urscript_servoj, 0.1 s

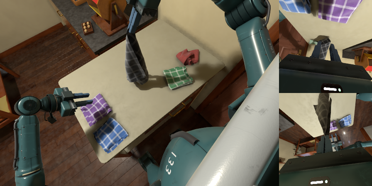R joints 108 30 -71 77 111 -96 -27, 506 -88 1206, 11 44 -89, -99 14 -5, 2. L joints 58 49 -44 90 107 -85 -57, 502 189 990, 2 -71 -71, 100 0 2, 29. Torso joints 368. Base. Camera 153 85 1505, 41 -17 -90, -56 -83 -9
servoj([1.8843, 0.5293, -1.2315, 1.3426, 1.9383, -1.6730, -0.4674]) # right
rq_move(251) # right
servoj([1.0156, 0.8604, -0.7631, 1.5641, 1.8612, -1.4789, -0.9975]) # left
rq_move(188) # left
set_torso([0.368])
set_base([0.000, 0.000, 0.0000])

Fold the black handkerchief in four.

servoj([1.8843, 0.5288, -1.2313, 1.3427, 1.9382, -1.6728, -0.4683]) # right
rq_move(255) # right
set_base([0.000, 0.000, -0.0001])
